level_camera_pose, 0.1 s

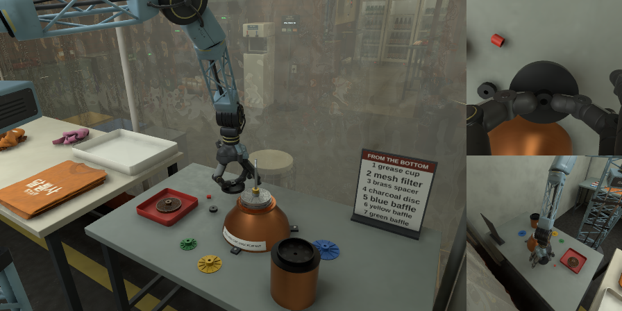R -22 625 1089, 0 100 0, 86 -1 51, 16, tips 0 -21 157, 30 95 177, 0 18 159, -30 96 176. Camera 693, -1 42 91, 100 3 0
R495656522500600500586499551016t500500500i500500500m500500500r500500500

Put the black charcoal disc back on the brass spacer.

R497644515500600500586500551001t500514493m500477487r500499501
